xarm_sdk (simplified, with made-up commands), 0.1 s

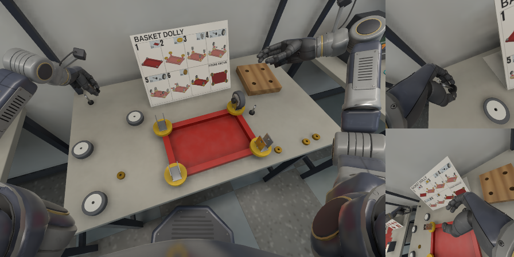R 582 -237 278, -28 91 -31, 90 14 -41, 35, tips 15 22 124, 23 73 125, 6 73 125, -10 40 66, -21 39 59. L 566 382 155, 10 -22 -97, -90 -44 1, 18, tips 15 -29 124, 24 -62 126, 6 -62 125, -10 -42 56, -22 -42 51. Base. Head 0 57. Camera 104 1 599, 54 0 -84, 0 -100 0
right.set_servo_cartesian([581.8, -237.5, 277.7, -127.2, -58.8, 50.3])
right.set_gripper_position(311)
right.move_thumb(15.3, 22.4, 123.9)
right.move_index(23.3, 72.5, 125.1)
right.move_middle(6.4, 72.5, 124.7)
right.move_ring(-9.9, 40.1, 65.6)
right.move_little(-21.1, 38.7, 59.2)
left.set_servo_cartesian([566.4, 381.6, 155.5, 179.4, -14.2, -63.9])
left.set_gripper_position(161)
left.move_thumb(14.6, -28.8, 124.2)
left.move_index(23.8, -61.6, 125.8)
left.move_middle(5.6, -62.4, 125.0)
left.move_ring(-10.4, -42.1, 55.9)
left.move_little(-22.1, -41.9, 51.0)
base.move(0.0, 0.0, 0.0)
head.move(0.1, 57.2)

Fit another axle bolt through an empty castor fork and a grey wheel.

right.set_servo_cartesian([569.3, -231.6, 318.2, -114.6, -53.6, 36.4])
right.set_gripper_position(274)
right.move_thumb(14.9, 21.4, 124.2)
right.move_index(23.8, 72.5, 125.0)
right.move_middle(6.3, 72.9, 125.1)
right.move_ring(-10.0, 40.1, 65.5)
right.move_little(-21.1, 39.3, 59.6)
left.set_servo_cartesian([564.1, 374.8, 200.9, 179.5, -21.5, -66.9])
left.set_gripper_position(31)
left.move_thumb(16.8, -46.8, 118.8)
left.move_index(22.3, -52.0, 122.6)
left.move_middle(5.5, -54.8, 122.2)
left.move_ring(-10.6, -42.3, 55.8)
left.move_little(-21.7, -41.9, 50.8)
base.move(0.1, -0.2, 0.0)
